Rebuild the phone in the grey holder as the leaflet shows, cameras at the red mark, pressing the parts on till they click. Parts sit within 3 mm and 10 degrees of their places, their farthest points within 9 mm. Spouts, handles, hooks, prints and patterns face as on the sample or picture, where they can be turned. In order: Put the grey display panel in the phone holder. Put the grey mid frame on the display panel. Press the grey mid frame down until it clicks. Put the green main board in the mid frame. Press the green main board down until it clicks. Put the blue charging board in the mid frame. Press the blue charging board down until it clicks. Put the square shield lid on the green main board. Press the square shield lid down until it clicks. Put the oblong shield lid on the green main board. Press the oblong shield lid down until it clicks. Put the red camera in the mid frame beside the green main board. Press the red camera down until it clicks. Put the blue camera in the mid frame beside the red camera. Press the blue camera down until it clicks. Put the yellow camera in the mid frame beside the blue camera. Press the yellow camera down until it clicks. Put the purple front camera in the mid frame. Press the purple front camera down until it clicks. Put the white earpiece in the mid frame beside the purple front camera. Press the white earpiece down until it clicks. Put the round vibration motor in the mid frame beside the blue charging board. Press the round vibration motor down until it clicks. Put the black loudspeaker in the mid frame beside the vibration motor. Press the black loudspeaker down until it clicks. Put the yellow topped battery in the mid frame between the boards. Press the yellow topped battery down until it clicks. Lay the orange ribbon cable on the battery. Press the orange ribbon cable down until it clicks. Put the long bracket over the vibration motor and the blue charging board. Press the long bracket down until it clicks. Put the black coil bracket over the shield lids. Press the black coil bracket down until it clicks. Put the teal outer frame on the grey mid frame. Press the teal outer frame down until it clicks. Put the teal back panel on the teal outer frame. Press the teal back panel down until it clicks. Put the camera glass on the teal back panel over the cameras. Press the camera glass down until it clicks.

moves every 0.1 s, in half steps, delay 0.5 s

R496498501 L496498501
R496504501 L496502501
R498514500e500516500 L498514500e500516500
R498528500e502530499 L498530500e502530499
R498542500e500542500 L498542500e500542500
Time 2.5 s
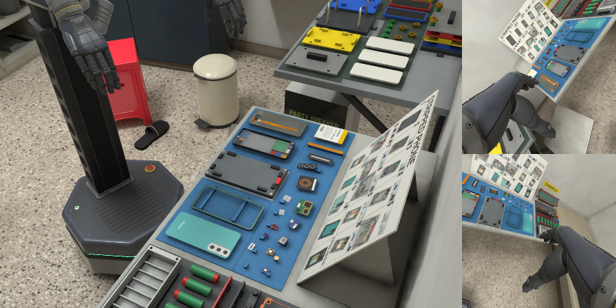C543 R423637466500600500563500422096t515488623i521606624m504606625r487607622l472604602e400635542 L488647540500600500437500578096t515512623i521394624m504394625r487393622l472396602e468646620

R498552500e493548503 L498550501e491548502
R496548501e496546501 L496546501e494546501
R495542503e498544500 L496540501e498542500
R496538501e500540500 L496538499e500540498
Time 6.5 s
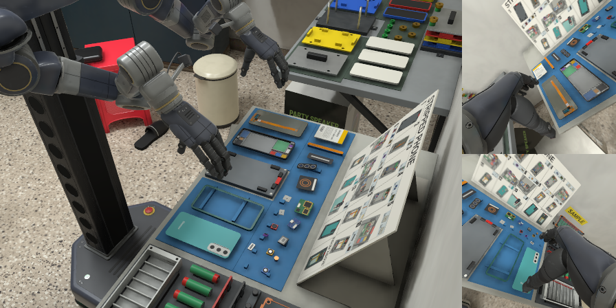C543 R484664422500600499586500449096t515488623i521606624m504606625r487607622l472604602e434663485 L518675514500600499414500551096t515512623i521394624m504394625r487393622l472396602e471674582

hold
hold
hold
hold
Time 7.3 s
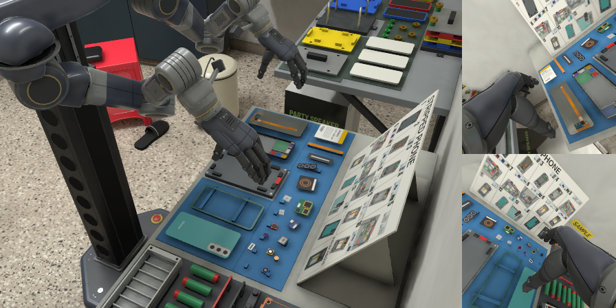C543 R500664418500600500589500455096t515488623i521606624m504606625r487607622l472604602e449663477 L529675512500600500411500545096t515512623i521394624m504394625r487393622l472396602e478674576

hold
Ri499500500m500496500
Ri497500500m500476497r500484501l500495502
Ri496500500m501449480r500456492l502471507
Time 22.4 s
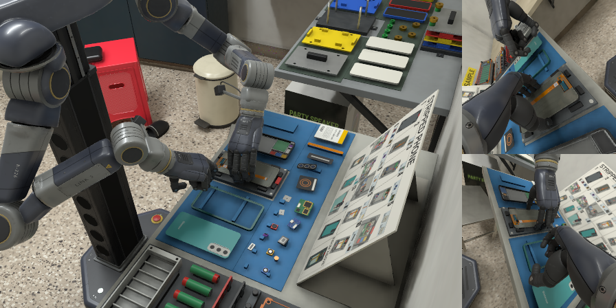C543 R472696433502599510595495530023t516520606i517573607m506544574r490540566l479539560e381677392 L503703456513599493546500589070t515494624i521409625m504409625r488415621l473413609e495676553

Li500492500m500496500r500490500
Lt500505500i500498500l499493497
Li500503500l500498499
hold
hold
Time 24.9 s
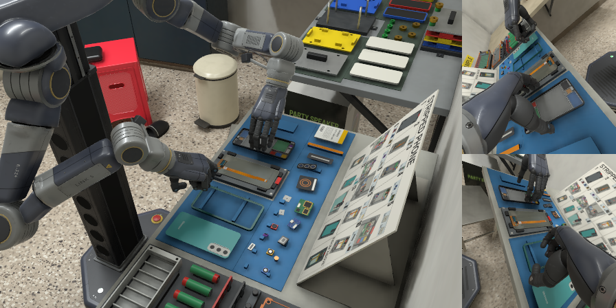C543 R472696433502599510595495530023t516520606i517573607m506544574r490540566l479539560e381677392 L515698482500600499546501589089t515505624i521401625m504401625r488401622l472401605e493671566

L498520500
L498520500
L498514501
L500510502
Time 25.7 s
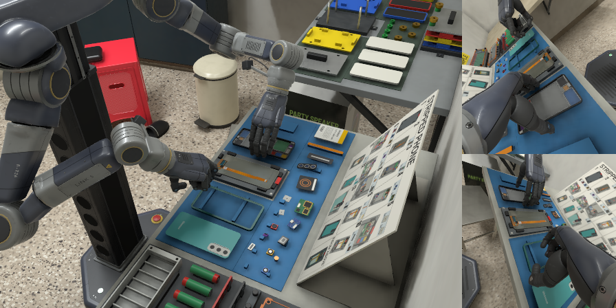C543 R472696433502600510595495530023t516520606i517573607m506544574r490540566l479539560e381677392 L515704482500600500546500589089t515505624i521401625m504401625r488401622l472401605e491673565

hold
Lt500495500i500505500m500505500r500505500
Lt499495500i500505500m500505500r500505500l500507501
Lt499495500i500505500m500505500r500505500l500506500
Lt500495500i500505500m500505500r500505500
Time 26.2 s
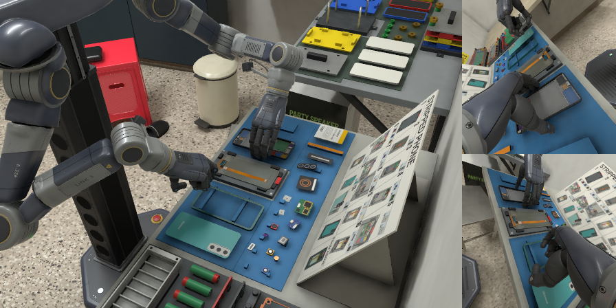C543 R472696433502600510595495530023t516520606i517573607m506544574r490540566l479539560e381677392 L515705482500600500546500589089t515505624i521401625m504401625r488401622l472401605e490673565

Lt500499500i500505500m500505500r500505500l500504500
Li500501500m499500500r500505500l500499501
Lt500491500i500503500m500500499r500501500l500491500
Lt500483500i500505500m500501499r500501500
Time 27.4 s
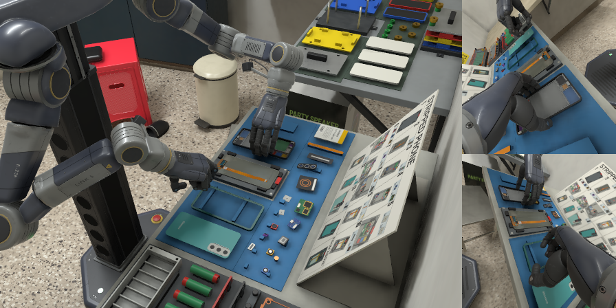C543 R472696433502600510595495530023t516520606i517573607m506544574r490540566l479539560e381677392 L515705482500600500546500589069t515495625i521411625m504410625r487411621l472414609e490673565

L481460467
L469476437e532488467
L459492419e533492454
L456498414e531496446
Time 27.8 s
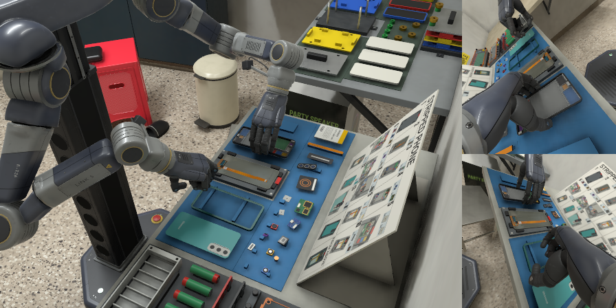C543 R472696433502600510595495530023t516520606i517573607m506544574r490540566l479539560e381677392 L515703482500600500546500589069t515495625i521411625m504411625r487411622l472415609e491673565

L460504423e524500448
L469512439e514502456
L480520462e504506472
L489522485
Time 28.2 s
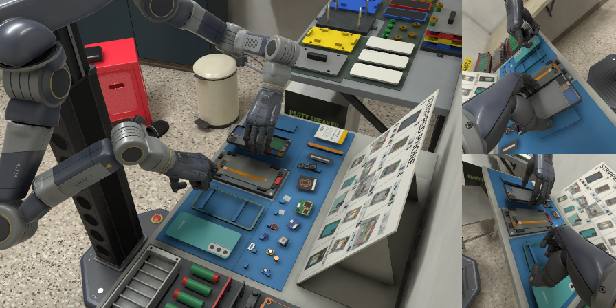C543 R472696433502600510595495530023t516520606i517573607m506544574r490540566l479539560e381677392 L511696472500600500546500589069t515495625i521411625m504411625r487411622l472415609e496670561

L497516497
L500508502
hold
Lt499481499
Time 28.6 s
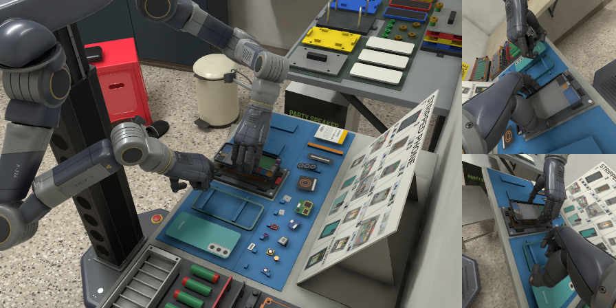C543 R472696433502599510595495530023t516520606i517573607m506544574r490540566l479539560e381677392 L503698457500600501546499589069t515495625i521411625m504411625r487411622l472415609e502670550

hold
L500500502
L500504500
L500508498498502500500
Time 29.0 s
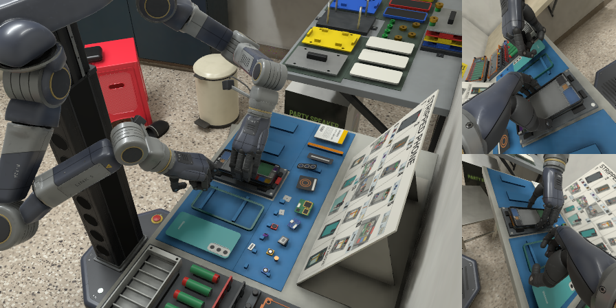C543 R472696433502599510595495530023t516520606i517573607m506544574r490540566l479539560e381677392 L503701456500600500546500589069t515495625i521411625m504411625r487411622l472415609e501671549

L500510498
L500508500
hold
hold
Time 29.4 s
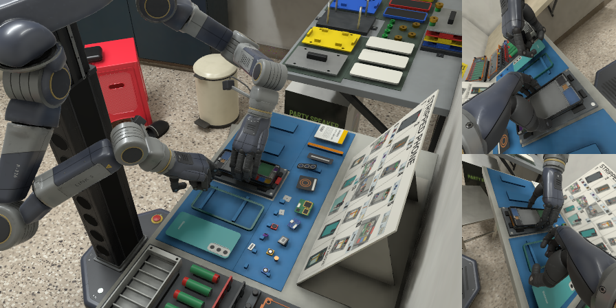C543 R472696433502599510595495530023t516520606i517573607m506544574r490540566l479539560e381677392 L503701456500600500546500589069t515495625i521411625m504411625r487411622l472415609e501671549

R510500500500504502500 Lt500486500i500508500m500504500
R525502498500508502500 Lt500495500i500503500m500502500r500501500
R546502494498514500500 Lt500501500i500499500m500499500r500499500l500499500
R564504490498520500500 L500498502t500502500i500498500m500498500r500498500l500497500
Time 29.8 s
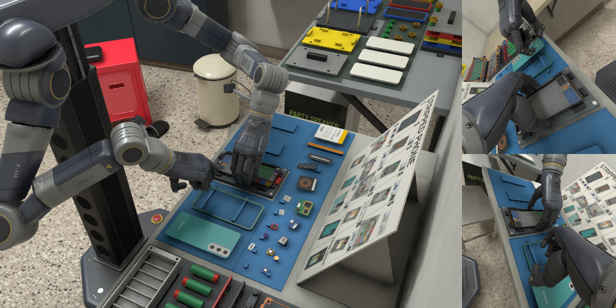C543 R472696433502599510595495530023t516520606i517573607m506544574r490540566l479539560e381677392 L503703455500600499546501589069t515495624i521412625m504411625r487411621l472415609e500672549

R583506489498526501500 L500488502500498500500t500503500i500496500m500496500r500496500l501499500
R595506487496530501500 L500478502500492502500t500504500i500496500m500496500r500495500l500496500
R604506485496532499500e600488493 L501476502499480506500t500504500i500495500m500495500r500495500l500492498
R606508484496532499500e602478495 L505482503498468508500
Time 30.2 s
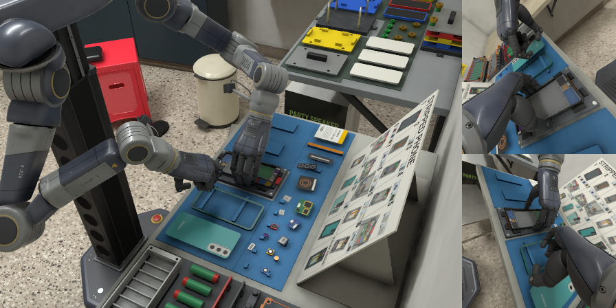C543 R476696432502600509596496526023t516520606i517573607m506544574r490540566l479539560e384678392 L503703455500600500546500589070t515496624i521411625m504411625r487411621l472415609e500672549

R608506484496534499500e602474501 L506490501498464510500r500498500l500494498
R608506484494534499500e601470509 L506496501498464510500
R606506484494534499500e599466515 L504500501498472508500
R602506485496532499500e593464522 L501500502499482506500l500498499
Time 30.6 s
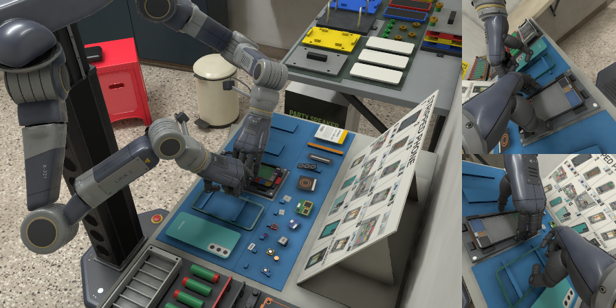C543 R495698430502600507600498507023t516520606i517573607m506544574r490540566l479539560e402679391 L503700455499600500542501591079t515500624i521407625m504407625r487406622l472411609e501672549

R587512487496532499500
R566518489496530499500
R534524494496524499500
R511524496496518499500
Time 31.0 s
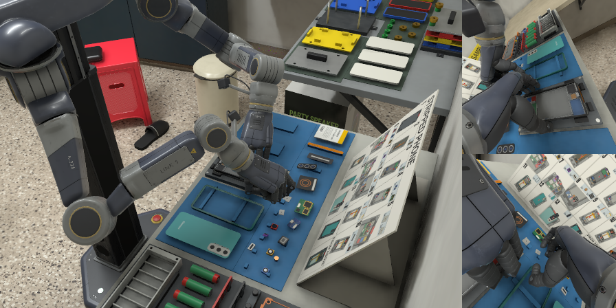C543 R519700426502600503598498482023t516520606i517573607m506544574r490540566l479539560e424674391 L505699455492600497517505598083t515502624i521404625m504404625r487404622l472405607e497674552

R499514498499510498500
hold
hold
hold
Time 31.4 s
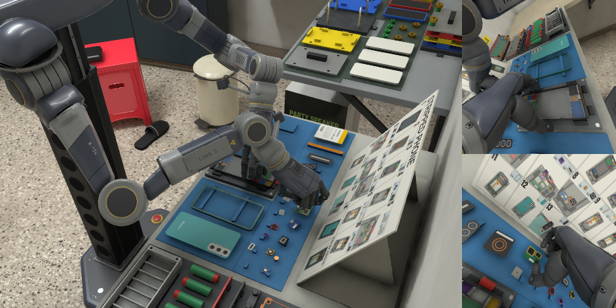C543 R536703424501600501592499461023t516520606i517573607m506544574r490540566l479539560e441668397 L505699455490599496512505599083t515502624i521404625m504404625r487404622l473405607e495676552

Lt501500500
Lt517490502i500492498m500496500r500499500
Lt545467496i502475491m500486499r500491499l498496498
Lt556440479i504465482m500465494r498474493l495489494
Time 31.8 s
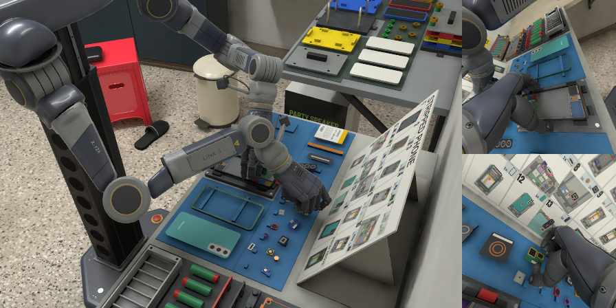C543 R537706423502600500589498455023t516520606i517573607m506544574r490540566l479539560e442668399 L505699455490599496512505599083t515502624i521404625m504404625r487404622l473405607e495676552

Lt539422460i504467479m500456485r497466487l491482489
Lt503425454i503479484m501464482r496464479l490477483
Lt484451468m501482488l492482484
Lt480476486i501495495m500490491r498492494
Lt493497501i497508507m500503502r500502502
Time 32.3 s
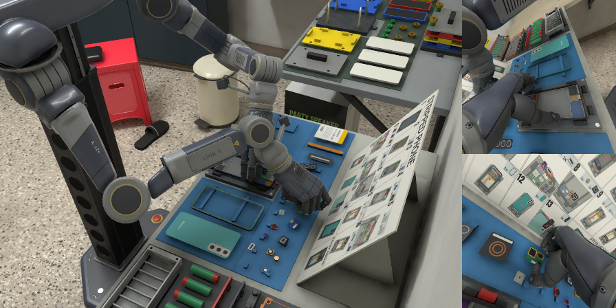C543 R537706423502600500589498455023t516520606i517573607m506544574r490540566l479539560e442668399 L505699455490599496512505599078t546484625i522388621m504395625r487398621l472404607e495676552

Lt495512509i491537524m499544519r501523515l499505503
Lt489527513i490571527m500591504r504573512l504538514
Lt477539508i495579515m502594466r506594476l513572496
Lt468545496i499553502m503559453r506572451l516570465
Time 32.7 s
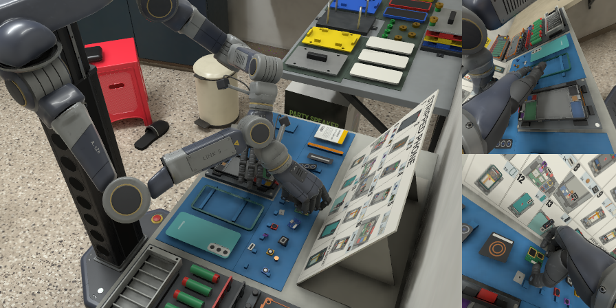C543 R537706423502600500589498455023t516520606i517573607m506544574r490540566l479539560e442668399 L505699455490599496512505599030t564401576i526361602m505352608r483358601l462383592e495676552

Lm502518468r503529454l505540457
Lt485518494i500506499m500503491r501504479l505510473
Lt494504497i500503499m500501494r500500493l504500493
Lt497503498i501505498m500500495l501499496
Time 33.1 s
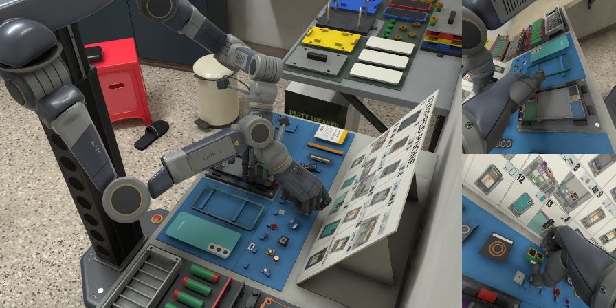C543 R537706423502600500589498455023t516520606i517573607m506544574r490540566l479539560e442668399 L505699455490599496512505599000t551416588i516410628m504420622r485409620l465405605e495676552

R496488501500494500500 L496492499500502498500
R492478500500486500500 L496484501501508496500
R476476498502474500500 L494486501501520494500
R458480496504460499500e455506465 L490492500502532490500i500498501
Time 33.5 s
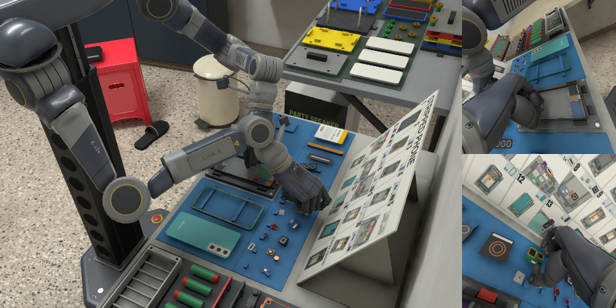C543 R537706423502600500589498455023t516520606i517573607m506544574r490540566l479539560e442668399 L505699455490599496512505599000t523454582i516447626m506457579r490460568l477462563e495676552

R439484496504446499500e434510458 L490498498503536488500i500498501
R425486497504438499500e423512459 L490500498502534490500
R418486497506434499500e420508463 L492500500502526492500
R417486497506432499500 L494500501499518494500
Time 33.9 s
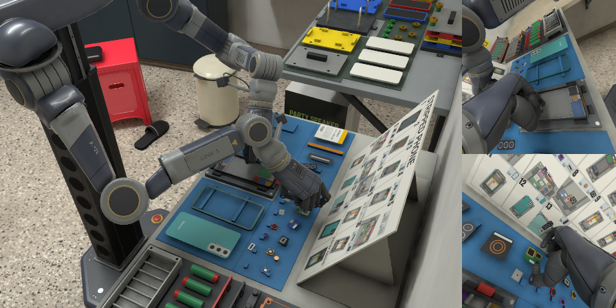C543 R536703423502600500592498462023t516520606i517573607m506544574r490540566l479539560e442668398 L505697456492600497517505599000t521456580i518454624m506456575r490460566l477461560e496675552

R418486497506432499500
R422488498506434501500 L498500501500502500500
R433488499504442501500
R445490497504452501500
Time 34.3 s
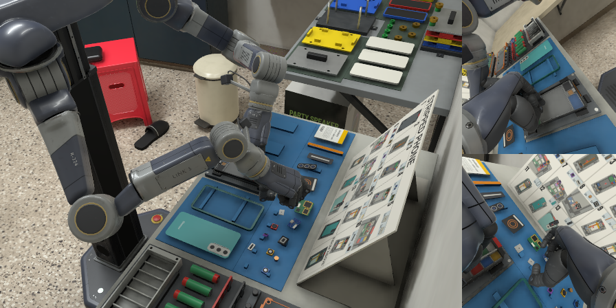C543 R522700423502600504600498502023t516520606i517573607m506544574r490540566l479539560e428670390 L503697455499600499541501591000t521456580i518453624m506456575r490460566l477461560e501671549

R459494499504464501500
R473496500504478501500
R485498501502490500500
hold
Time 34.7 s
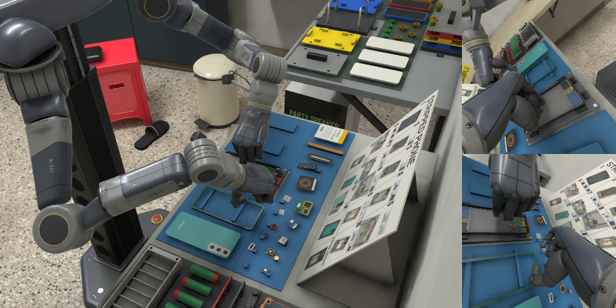C543 R505697422500600508587496549023t516520606i517573607m506544574r490540566l479539560e414671384 L503697455501600499546500589000t521456580i518452624m506456575r490460566l477461560e502670549

hold
hold
hold
Li499499500
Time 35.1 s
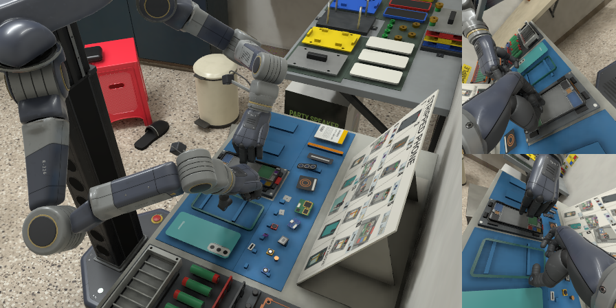C543 R498696422498599510574494567023t516520606i517573607m506544574r490540566l479539560e410670383 L503697455501600499546500589000t521456580i518452624m506456575r490460566l477461560e502670549

Lt500499508i499491503m500500504r500500501
Lt498508529i499472505m499495522r500501514l501502505
Lt496532543i499455503m498472543r499492538l501500525
Lt495551534i503452498m498448544r498456553l497475546
Lt496546515m499449527r498439541l493440538
Lt498529500i503483496m500468509r499448517l492440518
Li502494498m500482500r500471500l498459496
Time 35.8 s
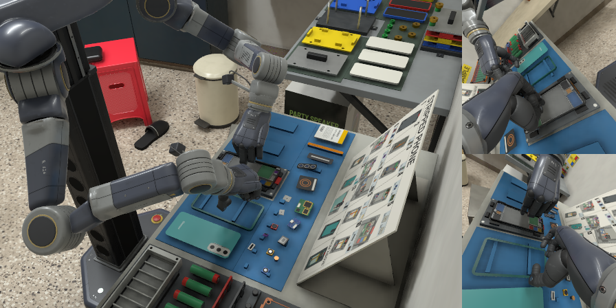C543 R497696422498599510574495568023t516520606i517573607m506544574r490540566l479539560e409670383 L503697455501600499546500589000t521456585i517449625m506457577r490460567l477461560e502670549

Lr500487498l500484494
Ll501493496
hold
Lt500497501i500507501m500504500r500504500l501502501
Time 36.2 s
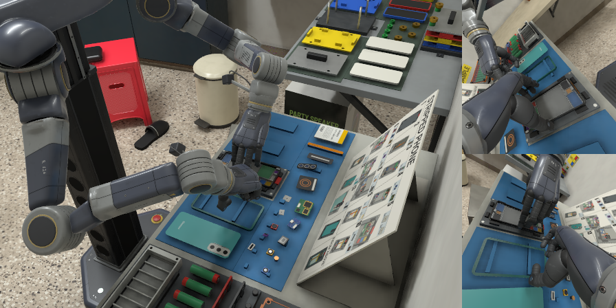C543 R497696422498599510574495567023t516520606i517573607m506544574r490540566l479539560e409670383 L503697455501600499546500589088t515505625i519398625m504406626r488413624l473423610e502670549

L498504501t500496501m500505500
L498512501m500505500
L500522502500500498500t500495501m500505500r500504499
L500526502t500494501i500503501m500501500l500502501
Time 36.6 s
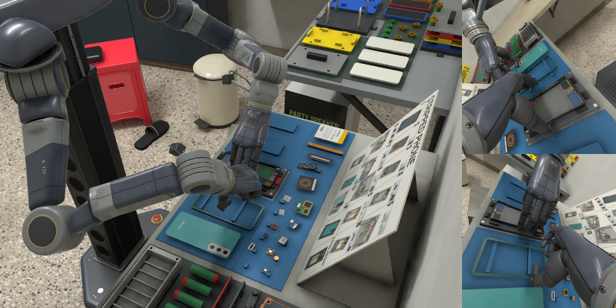C543 R497696422498599510574495567023t516520606i517573607m506544574r490540566l479539560e409670383 L503697455501600499546500589096t515512623i521394624m504394625r488393622l471396603e502670549

L500522502t500498500i501500500m500502500r500501500l500499500
L500516502t500496501i500503501r500501500l500502501
L498508501t500501500i500499500
L498502501
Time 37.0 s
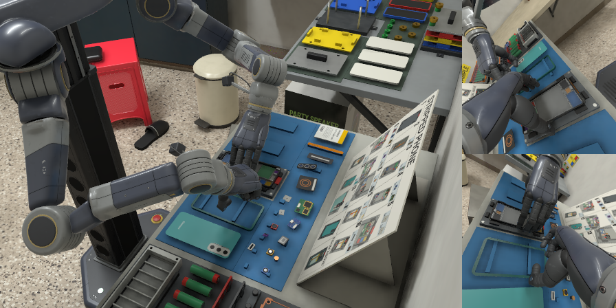C543 R497696422498599510574495567023t516520606i517573607m506544574r490540566l479539560e409670383 L503699455501600499546500589093t515508624i521402625m504399625r488398622l472399604e502670549

Lt500502499
hold
Lt500498500i500503500m500504500r500505500l500504502
Lt500495500i500504500m500505500l500505502
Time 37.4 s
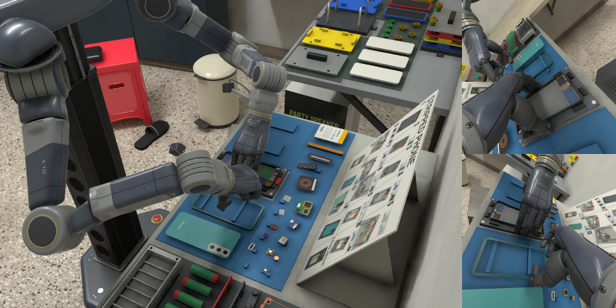C543 R497696422498599510574495567023t516520606i517573607m506544574r490540566l479539560e409670383 L503703455502600500546500589086t515503625i521403626m504401625r488401622l473401605e500672549

Lm500505500r500505500l500505502
Lt500496500i500503500m500505500r500505500l500505501
Lt500496500i500503500m500505500r500505500l499505501
Lt500496500i500503500m500505500r500505500l499503500
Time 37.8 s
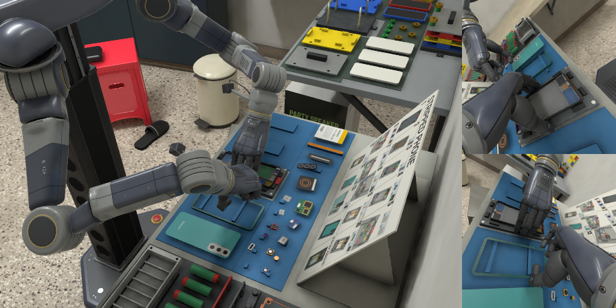C543 R497696422498599510574495567023t516520606i517573607m506544574r490540566l479539560e409670383 L503703455502600500546500589088t515505624i521402626m504402625r488402621l473404606e499672549

Lt500496500i500503500m500505500r500505500l499500499
Lt500501500i500503500m500501500r500505500l499497498
Li500503500r499500500l499497498
Li500503500m500499500r500499500l499496498
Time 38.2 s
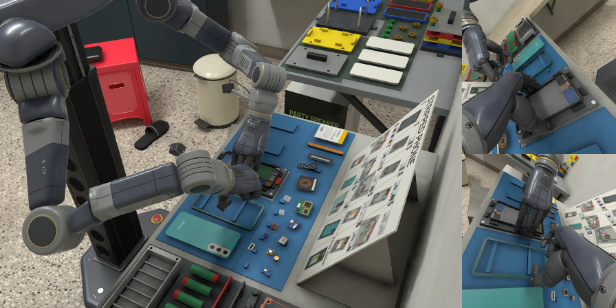C543 R497696422498599510574495567023t516520606i517573607m506544574r490540566l479539560e409670383 L503703455502600500546500589077t515499625i521407626m504408625r488409621l473413610e499672549

Li500503500l499492498
Lt500494500i500501500m500502500r500501500
Lt500487500i500505500m500504499r500502500
Lt500481500i500508500m500506499r500503500
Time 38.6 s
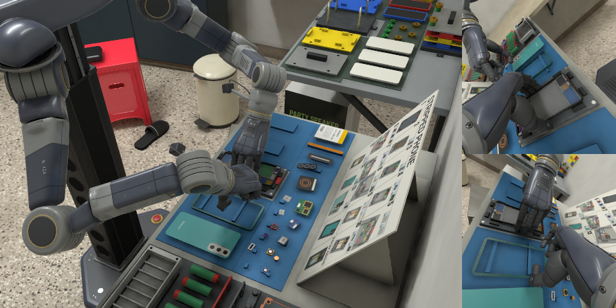C543 R497696422498599510574495567023t516520606i517573607m506544574r490540566l479539560e409670383 L503703455502600500546500589073t516499625i521411626m504411625r488413621l473418611e499672549

Lt500483500i500509500
Lt500482500i500511500m500507500r500503500
hold
L500498500
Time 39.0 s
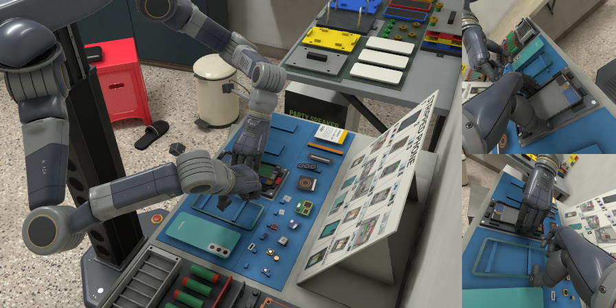C543 R497696422498599510574495567023t516520606i517573607m506544574r490540566l479539560e409670383 L503703455502600500546500589071t516498624i521411626m504411625r488412621l472411609e500672549

L500496500i500510500r500503500
L498496501500498502500
L495498503
L495500503500498502500
L495500503
L497502503
hold
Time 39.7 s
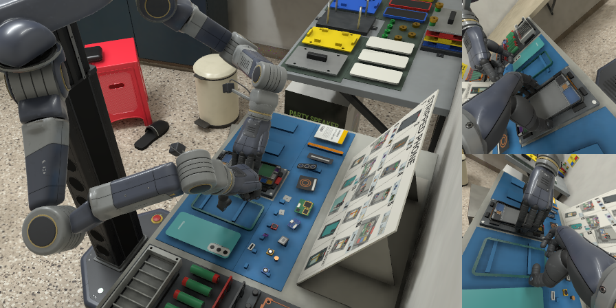C543 R497696422498599510574495567023t516520606i517573607m506544574r490540566l479539560e409670383 L503703455502600500546500589069t516497625i521412626m504413625r487413621l472410609e500672549

hold
L500500502500506500500e511490498
L500498502500512500500
hold
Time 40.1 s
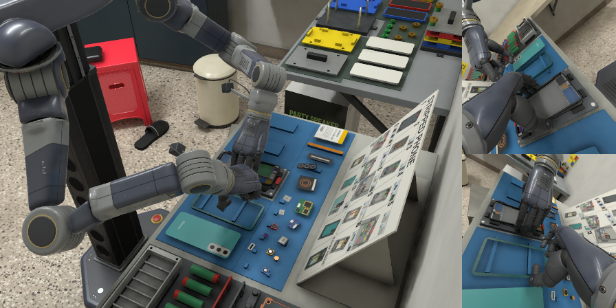C543 R497696422498599510574495567023t516520606i517573607m506544574r490540566l479539560e409670383 L503703455500600499545500589069t516496625i521412626m504412625r487413621l472410609e499673549

L500500502
L499502504
hold
hold
R508500502498506500500e505492495 Lt500487500i500508500m500505500r500502500
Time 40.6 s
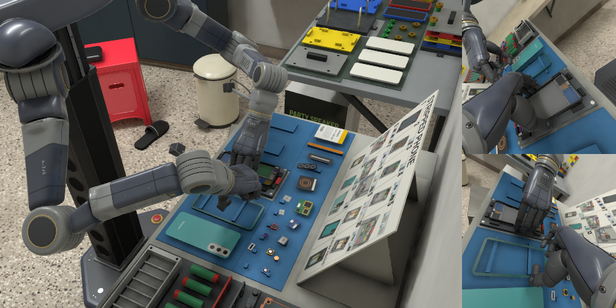C543 R497696422498599510574495567023t516520606i517573607m506544574r490540566l479539560e409670383 L503703456500600500549500587069t516496625i521412626m504412625r487413621l472410609e501671549

R520500503498516501500 Lt500496500i500503500m500502500r500501500
R534502504498528501500 Lt500501500i500499500m500499500r500499500l500499500
R548504505496540499500 L500498502t500502500i500498500m500498500r500498500l500498499
R562506506496552499500 L500488502500498500500t500503500i500497500m500497500r500497500l500496499
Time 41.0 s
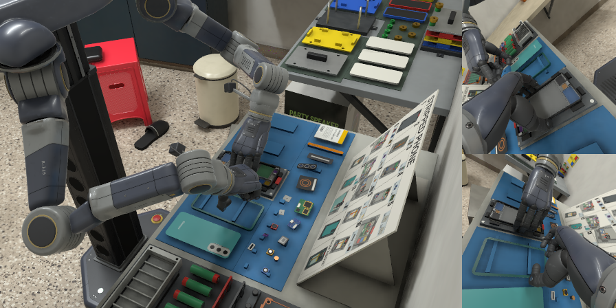C543 R497696422498599510574495567023t516520606i517573607m506544574r490540566l479539560e409670383 L503703456500600499549501587069t516496625i521412626m504412626r487413621l472410609e500672549

R573508505496562501500 L500478502500492502500t500504500i500496500m500496500r500496500l500495498
R579508506494568501500 L502476500499478506500i500495500m500494500r500493500l500494497
R581508507494568499500 L506480501498466510500
R583508507494568499500e583488532 L508488500498460510500t499501500
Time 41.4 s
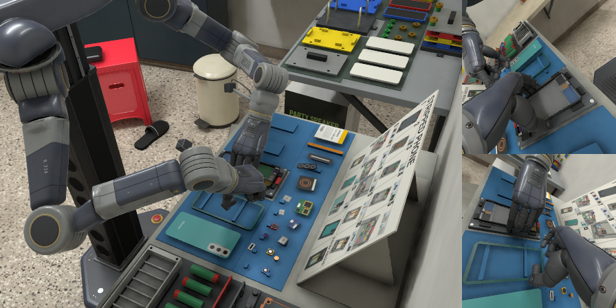C543 R502696422498600509581496559023t516520606i517573607m506544574r490540566l479539560e412669383 L503703456500600499549500587071t516497625i521411625m504411626r487412621l472410609e500671549

R579510504494566501500e586482537 L508496500498460510500l500501501
R563514502494558499500e574486542 L504500499498470508500
R543520502494548499500e554492539 L502502500499480504500l500501501
R520526501496534499500e534498531 L498500500500490502500l500499499
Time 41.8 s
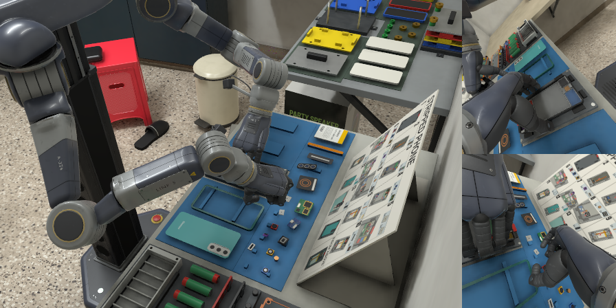C543 R517698422500600506598499519023t516520606i517573607m506544574r490540566l479539560e422670386 L503700456498600499542501591080t516501625i521406626m504407626r487407622l472406607e500671550

R506524501496522499500
R498514500 L498498500
hold
R498500500
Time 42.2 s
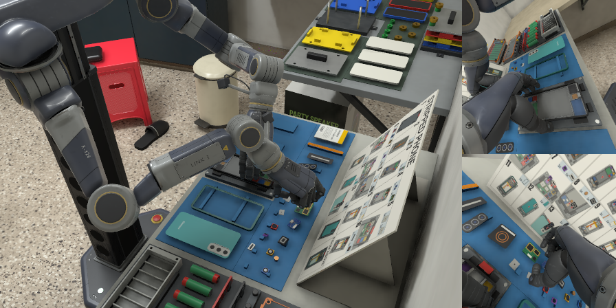C543 R534701423502600502596499472023t516520606i517573607m506544574r490540566l479539560e439667394 L505699455492600496516505599083t515502625i521404626m504404626r487404621l472404607e496675552

R498500501500500500500
hold
Lt517492501i501492498m500497500r500499500
Lt546465495i503477491m500482499r500491499l499496498
